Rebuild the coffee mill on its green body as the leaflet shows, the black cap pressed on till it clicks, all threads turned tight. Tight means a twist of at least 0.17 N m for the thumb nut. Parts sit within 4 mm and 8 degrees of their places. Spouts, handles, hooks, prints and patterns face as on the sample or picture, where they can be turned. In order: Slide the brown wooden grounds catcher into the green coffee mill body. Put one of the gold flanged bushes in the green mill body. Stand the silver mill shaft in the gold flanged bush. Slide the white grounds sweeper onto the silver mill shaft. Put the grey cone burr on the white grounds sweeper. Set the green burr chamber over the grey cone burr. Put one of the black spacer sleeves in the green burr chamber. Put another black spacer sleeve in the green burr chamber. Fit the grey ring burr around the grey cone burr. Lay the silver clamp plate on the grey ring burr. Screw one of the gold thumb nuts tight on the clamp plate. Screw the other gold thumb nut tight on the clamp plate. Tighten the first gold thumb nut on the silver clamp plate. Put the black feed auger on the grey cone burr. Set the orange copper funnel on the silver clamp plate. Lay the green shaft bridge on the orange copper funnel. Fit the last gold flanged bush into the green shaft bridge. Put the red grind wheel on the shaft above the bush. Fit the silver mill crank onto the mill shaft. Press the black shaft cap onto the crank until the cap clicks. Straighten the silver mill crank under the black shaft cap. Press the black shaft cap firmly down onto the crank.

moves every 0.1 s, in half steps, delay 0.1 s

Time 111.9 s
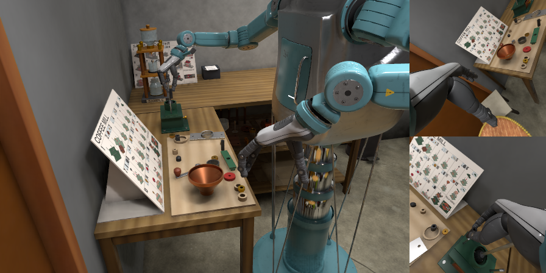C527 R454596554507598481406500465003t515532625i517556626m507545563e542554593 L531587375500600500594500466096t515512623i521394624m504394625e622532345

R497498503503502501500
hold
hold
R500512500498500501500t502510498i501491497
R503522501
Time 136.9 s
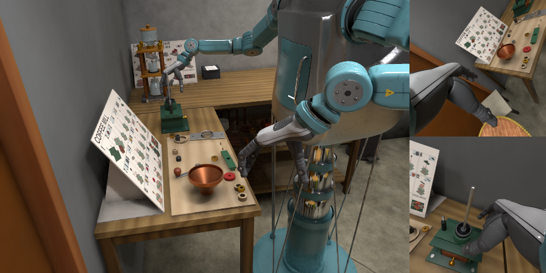C527 R455605580501591458400500496053t515501625i515593626m506544574e548561592 L531587375500600500594500466096t515512623i521394624m504394625e622532345

R596520508500472500500
R601540485500472500500
R595548470500472500500
R584552450499470498500
R570552434499468498500
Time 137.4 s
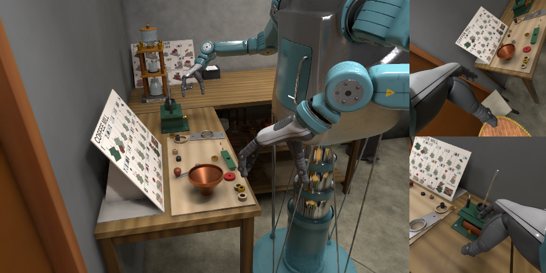C527 R480612578511591460404499472053t515501625i515593626m506544574e566561595 L531587375500600500594500466096t515512623i521394624m504394625e622532345

R553552417499470498500
R537550408500472500500
R521546399500474500500
R511542396500474500500
R506540394500476500500
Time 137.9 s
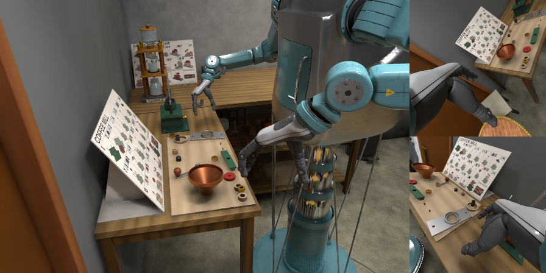C527 R492626555521591464415500448053t515501625i515593626m506544574e571568590 L531587375500600500594500466096t515512623i521394624m504394625e622532345

R503540397500478500500
R502536412500482500500
R503528433500486500500
R502516463500492500500
R500506487
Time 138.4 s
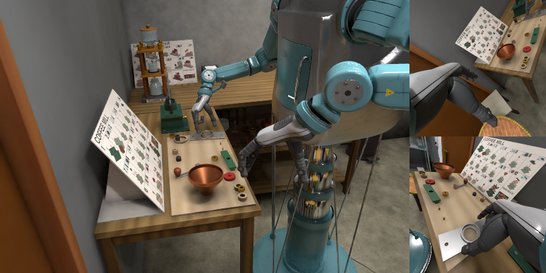C527 R493635532528591469425500434053t515501625i515593626m506544574e564576582 L531587375500600500594500466096t515512623i521394624m504394625e622532345

hold
hold
R502518499497500499500t500504500i500496500
R502532499
R500524500499500498500t500504500
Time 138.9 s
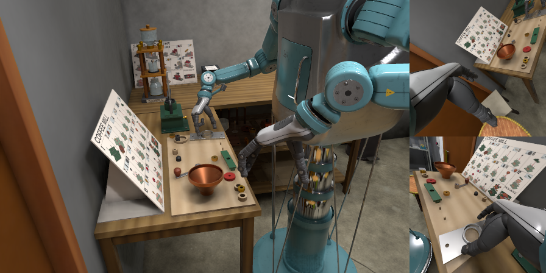C527 R493637532528590468426500433050t515502625i515591626m506544574e563577580 L531587375500600500594500466096t515512623i521394624m504394625e622532345

Rt500504500i500496500
R500500500t500504500
Rt500504500i500496500
Rt500504500i500496500
hold
Rt500503500i500496500
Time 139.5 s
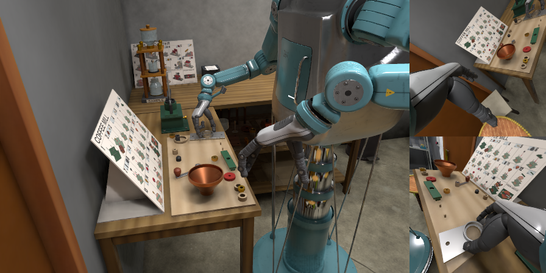C527 R493639532529590468426500433040t515509625i516584626m506544574e563578579 L531587375500600500594500466096t515512623i521394624m504394625e622532345

Rt500503500i500496500
Rt500503500i500496500
Rt500503500i500495500
Rt500503500i500495500
Rt500504500i499500500
Rt500503500i500497500
Rt501509499i501490498m500500498
Rt501515498i502483497m500500497
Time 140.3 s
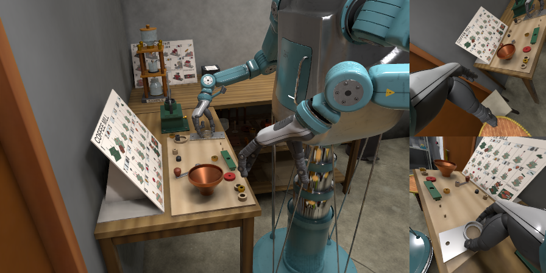C527 R493639532529590468426500433033t515513625i515579626m506544574e563578579 L531587375500600500594500466096t515512623i521394624m504394625e622532345

Rt501517498i502483497m500500497
Rt501519497i502482497m500500497
Ri501482497m500500497
Rm500500497
Rm500500497
hold
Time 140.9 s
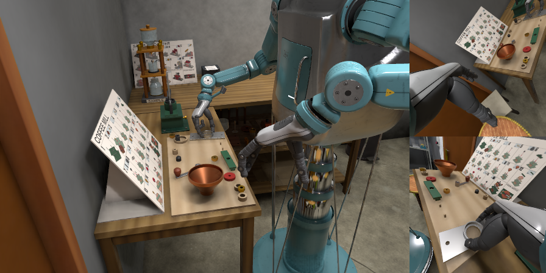C527 R493639532529590468426500433031t515514624i515577625m506544568e563578579 L531587375500600500594500466096t515512623i521394624m504394625e622532345

Rm500500497
hold
Rm500500497
R500496500
R500472500
R498444501t500518497m500501499
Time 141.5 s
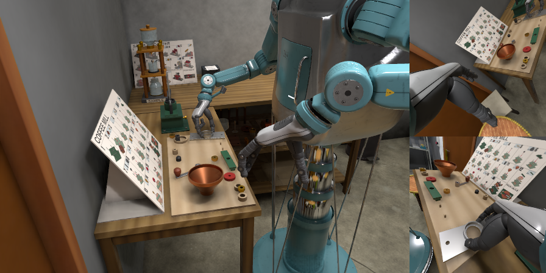C527 R493639532529590468425500433031t515514624i515577625m506544564e563578579 L531587375500600500594500466096t515512623i521394624m504394625e622532345

R498416501
R500398500
R500390500
R501390502
R499392503
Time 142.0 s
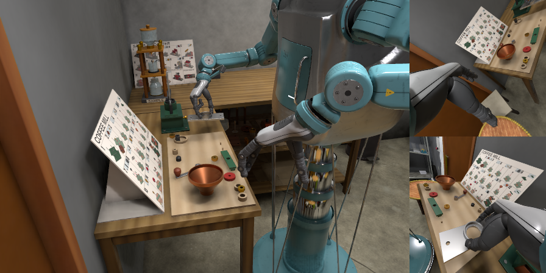C527 R493614532528591468425500433032t514515624i515577625m506545563e563570587 L531587375500600500594500466096t515512623i521394624m504394625e622532345

R493392505497504499500
R484398514497516499500
R475410526500526500500
R468430535500534500500
R464450536497536499500
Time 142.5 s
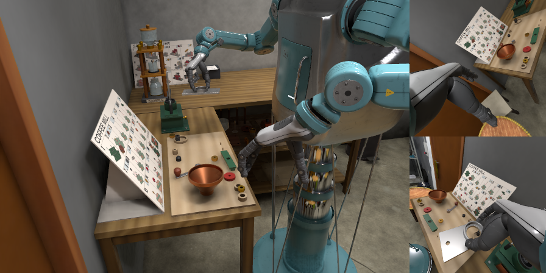C527 R489588536524590465417500444032t514515624i515577625m506545563e561560595 L531587375500600500594500466096t515512623i521394624m504394625e622532345

R464466536497538499500
R464472536500538500500
R464476536500538500500
R464478536500536500500
R464478536500536500500
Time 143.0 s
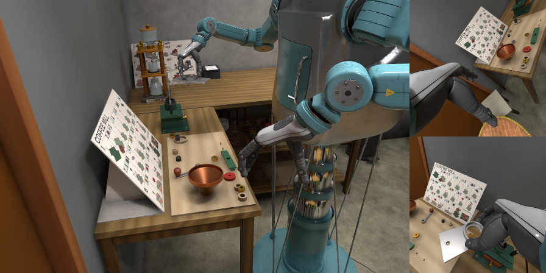C527 R479580545511590457403500476032t514515624i515577625m506545563e562558597 L531587375500600500594500466096t515512623i521394624m504394625e622532345

R464476536500538500500
R466476536500538500500
R466478536500538500500
R464478536500538500500
R464478535500538500500
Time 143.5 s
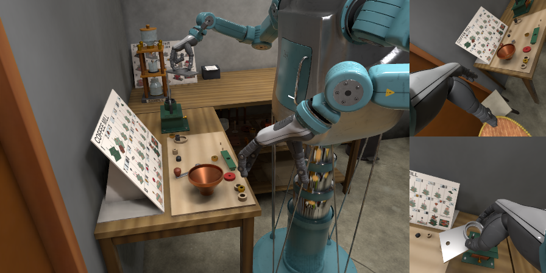C527 R469574555496590456401501510032t514515624i515577625m506545563e560556597 L531587375500600500594500466096t515512623i521394624m504394625e622532345

R465476534501538502500
R465478534499538503500
R465482534498536501500
R465488534500536500500
R465502534500538500500
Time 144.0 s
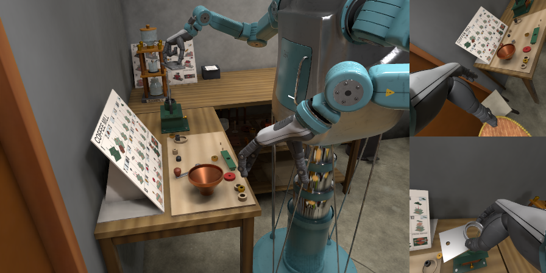C527 R459569564481589459410500543032t514515624i515577625m506545563e555553598 L531587375500600500594500466096t515512623i521394624m504394625e622532345

R467520533500536500500
R475556524500528500500
R484588514501518502500
R494606506
R500606500500502500500e520542480
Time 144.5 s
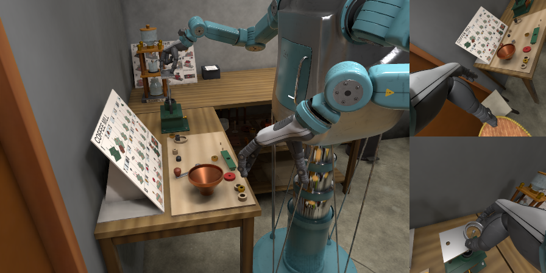C527 R451582571471589465423500564032t514515624i515577625m506545563e552556595 L531587375500600500594500466096t515512623i521394624m504394625e622532345

R502590499e517532481
R502568499e511526483
R502538499e507516489
Re501506497
hold
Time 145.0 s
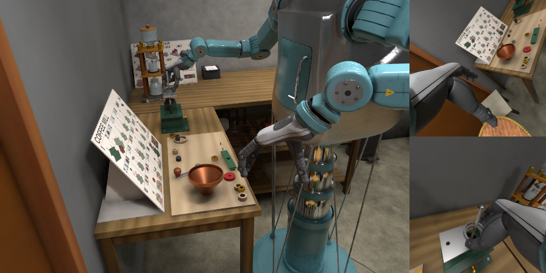C527 R452600571471589465423500564032t514515624i515577625m506545563e556565591 L531587375500600500594500466096t515512623i521394624m504394625e622532345

R500498500
hold
R499502498502500499500
R497510497503502497500
R497516497
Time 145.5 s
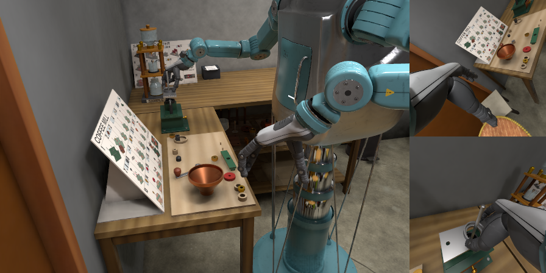C527 R452601571471589466423500564032t514515624i515577625m506545563e555565591 L531587375500600500594500466096t515512623i521394624m504394625e622532345

R499518498502502499500
R500516500
hold
R500500500
hold
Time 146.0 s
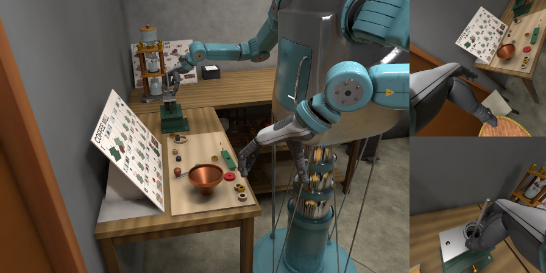C527 R451605571472590467424500565032t514515624i515577625m506545563e555567589 L531587375500600500594500466096t515512623i521394624m504394625e622532345

hold
R500516500
R500532500
R502526499
hold
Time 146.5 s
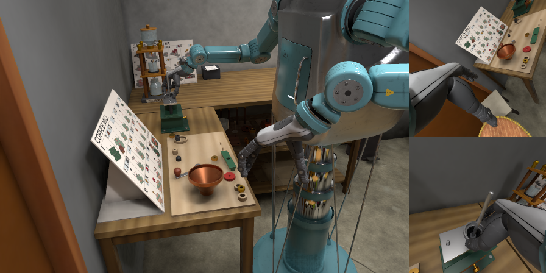C527 R451609570472590467424500565032t514515624i515577625m506545563e555568588 L531587375500600500594500466096t515512623i521394624m504394625e622532345

hold
Rt502513499i502486498
R500498500t501504500i501495500
Rt500499500i500501500
Rt500499500
Rt500499500i500502500
R500498500t500498500i500502500
Rt500495500i500506500m500499502
R500498500t500494500i500507500m500499505
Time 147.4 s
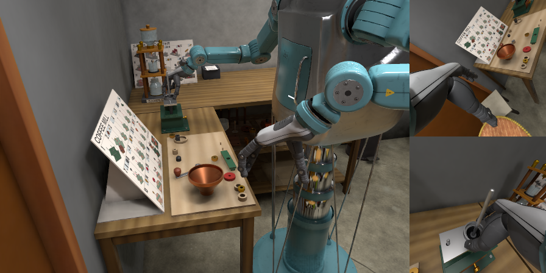C527 R451609570472590467424500565036t514512625i515580626m506545563e555569588 L531587375500600500594500466096t515512623i521394624m504394625e622532345

R500492500t500496500i500505500m500498507
R500488500m500499507
R500490500t501500500m500500506
hold
Rm500500503
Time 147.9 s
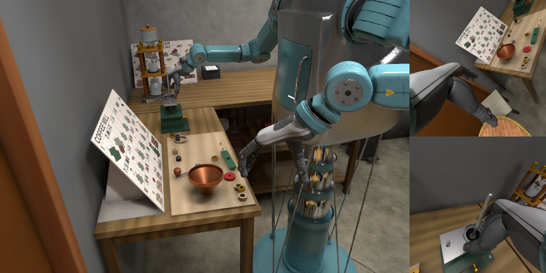C527 R451607570472590467424500565043t515507625i515586626m506543572e555568588 L531587375500600500594500466096t515512623i521394624m504394625e622532345

hold
Rm500500501
R500486500t500504500i500496500
R500462500
R500432500
R500408500t500504500i500496500e484458525
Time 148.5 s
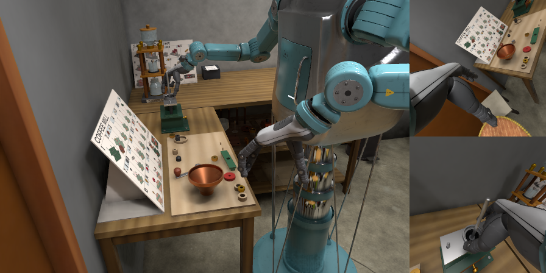C527 R451603570472590467424500565039t515509625i515583626m506543574e555567589 L531587375500600500594500466096t515512623i521394624m504394625e622532345

R501400496501496497500i500496500
R500406489503490497500t500503500i500496500
R499432481506482498500t500499500i500499500
R500470470509474497500t500504499i501495499m500500499
R502500463511468494500t500501500i500499500m500501500
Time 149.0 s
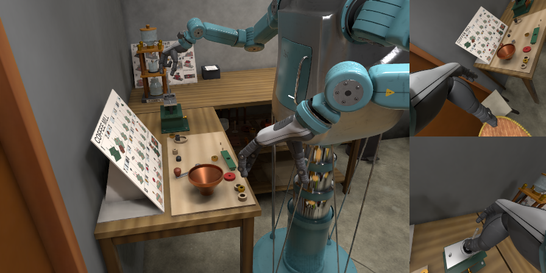C527 R451580568475591468420499560033t515513625i515579626m506543574e550556595 L531587375500600500594500466096t515512623i521394624m504394625e622532345

R501514461512466493500t500503500i500497500m500500499
R499518462513464495500t500501500i500502500m500500501
R499518462513464495500
R501518461511466494500
R502518459511466494500
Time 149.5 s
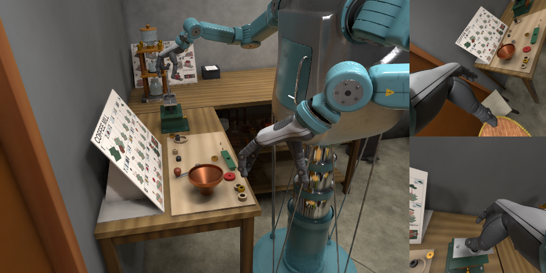C527 R452583559489596473405498532029t515516624i515577625m506544574e545553595 L531587375500600500594500466096t515512623i521394624m504394625e622532345

R502520459511464496500t500499500
R503520461513464500500
R503520461513466502500
R503520461513466502500
R501518461513466502500
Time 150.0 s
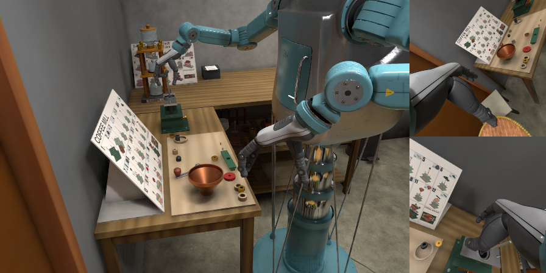C527 R453588548499598483400499501030t515515624i515578625m506544575e541555592 L531587375500600500594500466096t515512623i521394624m504394625e622532345

R503520461513466502500
R502522459514466503500
R503526461512466504500
R504544464511468502500
R502570471509476501500
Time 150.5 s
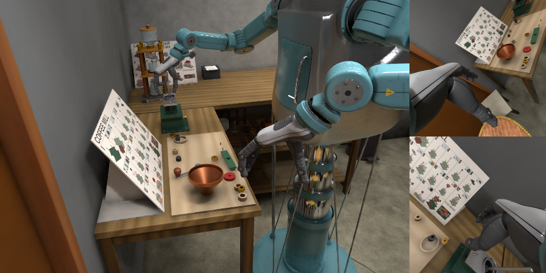C527 R454594538500600495405499469030t515515624i515578625m506544575e536558588 L531587375500600500594500466096t515512623i521394624m504394625e622532345

R502590482506484500500
R502602493
R500606500
R500610500
R500598500
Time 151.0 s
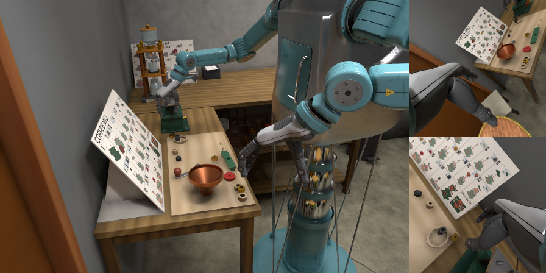C527 R454618534500600500410501457030t515515624i515578625m506544575e537566582 L531587375500600500594500466096t515512623i521394624m504394625e622532345

R500582500
R500552500
R502524499
hold
hold
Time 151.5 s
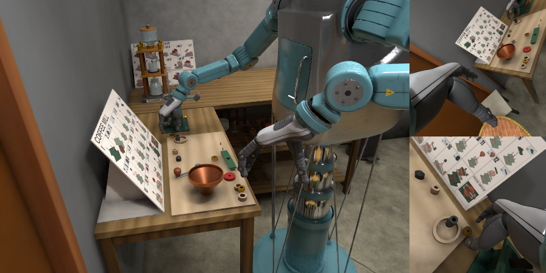C527 R454636534500600500410500457030t515515624i515578625m506544575e539572576 L531587375500600500594500466096t515512623i521394624m504394625e622532345

hold
R501510496t500505500i500495500
R503520490
R504524492498500501500
R503522497t500504500i500496500
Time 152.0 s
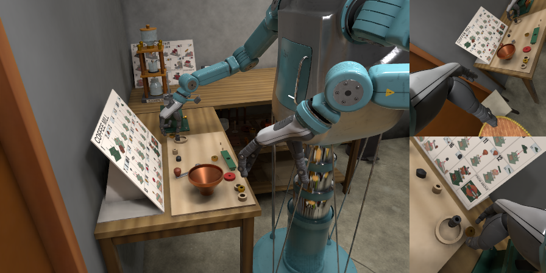C527 R455638533500600500410500457025t515519624i515574625m506544575e539573575 L531587375500600500594500466096t515512623i521394624m504394625e622532345

R502514499t500504500i500496500
Ri500496500
Rt500504500i500496500
Rt500504500i500496500
Ri500496500
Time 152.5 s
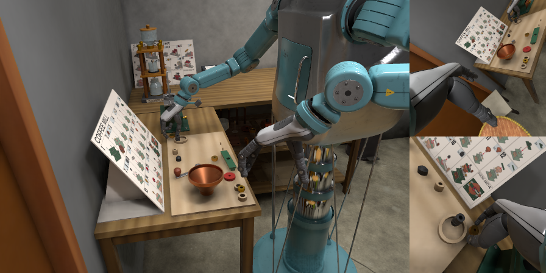C527 R455641533500600499410500457017t516524624i516569625m506544575e539574574 L531587375500600500594500466096t515512623i521394624m504394625e622532345

Rt499504500i499496500
Rt499504500i499496500
Rt500504500i500495500
Rt500504500i501495500
Rt500501499i500498499m500500499
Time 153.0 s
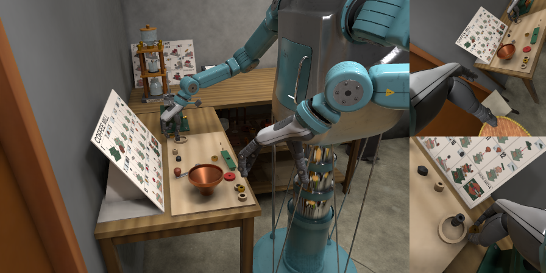C527 R455641533500600499410500457010t515528624i515564626m506544575e539574574 L531587375500600500594500466096t515512623i521394624m504394625e622532345

Rt501505498i501495498m500500498
Rt501510497i501491497m500500497
Rt501511497i501491497m500500497
Rt501510498m500500497
Rm500500497
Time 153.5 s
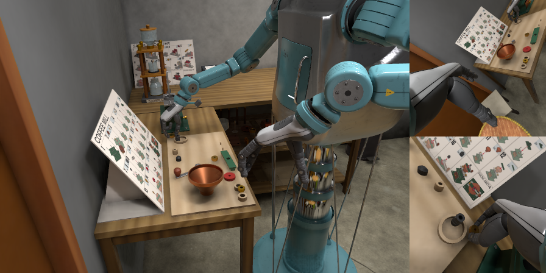C527 R455641533500600499410500457009t515529624i515563625m506544572e539574574 L531587375500600500594500466096t515512623i521394624m504394625e622532345

Rm500500497
Rm500500497
hold
Rm500500497
hold
R499496498
R500472500m500500497
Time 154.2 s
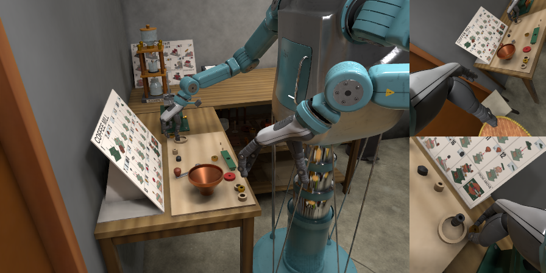C527 R455641533500600499410500457009t515529624i515563625m507544566e539574574 L531587375500600500594500466096t515512623i521394624m504394625e622532345

R499444503
R500418506
R500402513
R499400532500496500500
R498408552500494500500
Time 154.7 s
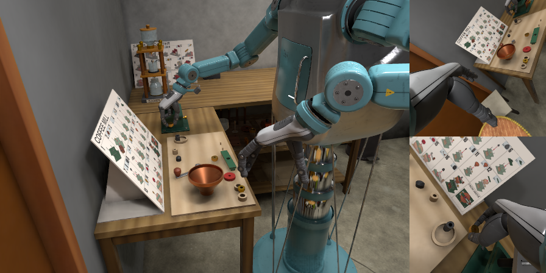C527 R455625534499600500409499457009t515530624i515563625m507544563e539568580 L531587375500600500594500466096t515512623i521394624m504394625e622532345

R496420570497492499500
R496430576497492499500
R496444570498492501500
R497458556500494500500
R497478533
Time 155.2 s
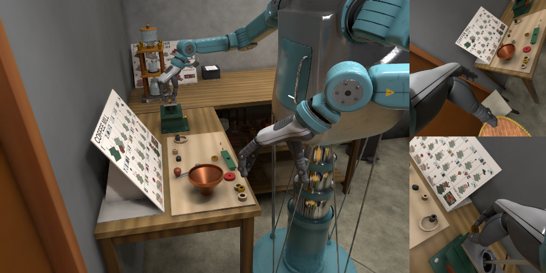C527 R454604551499600498413499452009t515530624i515563625m507544563e541554592 L531587375500600500594500466096t515512623i521394624m504394625e622532345

R500492511499498498500
hold
hold
hold
R499512498
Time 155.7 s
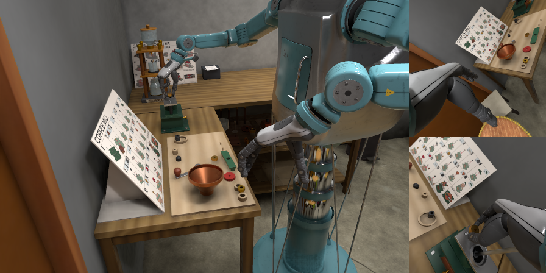C527 R454601555500600498413499450009t515530624i515563625m507544563e541551594 L531587375500600500594500466096t515512623i521394624m504394625e622532345

R499522498501500502500
R500526500
R502522499
hold
R500504500
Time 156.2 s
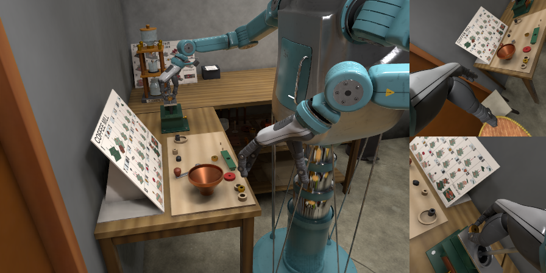C527 R454606555499600498414499450009t515530624i515563625m507544563e541553593 L531587375500600500594500466096t515512623i521394624m504394625e622532345

hold
hold
hold
R500506500
R500512500
R500510500
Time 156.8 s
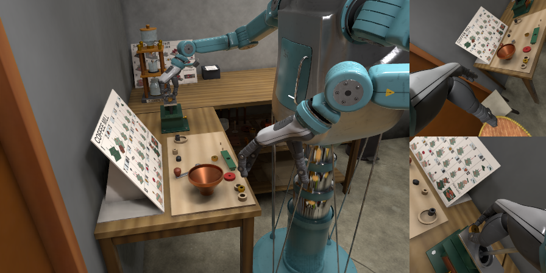C527 R454607555499600498414499450009t515530624i515563625m507544563e541554593 L531587375500600500594500466096t515512623i521394624m504394625e622532345

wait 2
Rt500507498i501493498m500501499
R499498498t500502500i500498500m500501500
Rt500499500i500501500m500499500
Rt500499500i500501500m500499501
Rt500498500i500502500
R501500502t500498500i500502500
R506502504502500499500t500494500i500506500m500500502
R512504510504500499500t500493500i500507500m500500506
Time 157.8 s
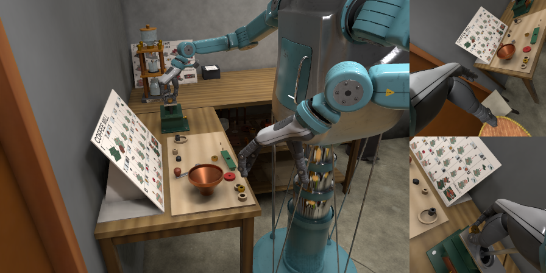C527 R454608555499600498414499450013t515527624i515566625m507544564e541554593 L531587375500600500594500466096t515512623i521394624m504394625e622532345

R512504528
R511502543i500503500m500500506
R524502538m500500505
R542502521
R545500488m500500503
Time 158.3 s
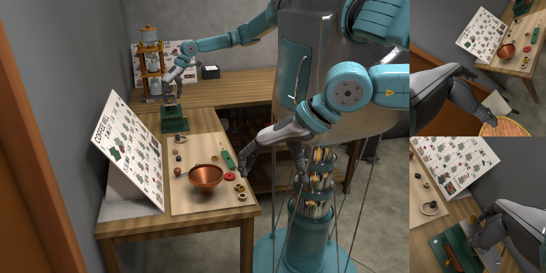C527 R457608562500600500413500450024t515520624i515576625m507543571e545550596 L531587375500600500594500466096t515512623i521394624m504394625e622532345

R534500460i501496500
R508502446i502498500
R477504455i501503501
R457502482500500500500i500504501
R455500510i500504501
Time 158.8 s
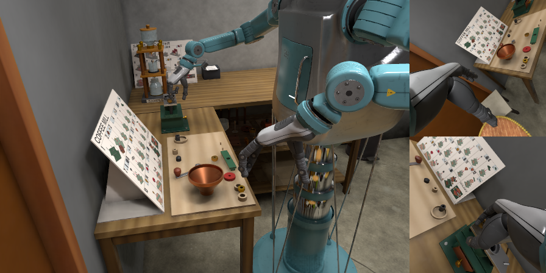C527 R462608555500600500413500450022t515520624i516570625m507543574e547550597 L531587374500600500594500466096t515512623i521394624m504394625e622532345

R471498536
R492500550i499502500
R523502541
R543502518i499497499
R544500486
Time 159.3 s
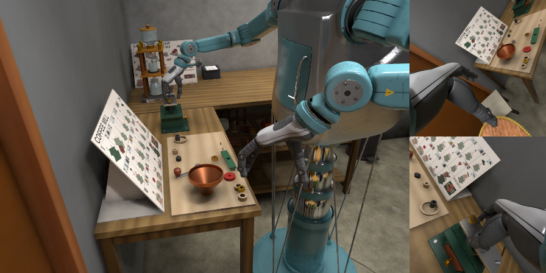C527 R457609562499600500413499450025t515520624i515577626m507543574e545550596 L531587375500600500594500466096t515512623i521394624m504394625e622532345

R532500461
R506500447i501499500
R477500455
R457500482
R451500511i500505501
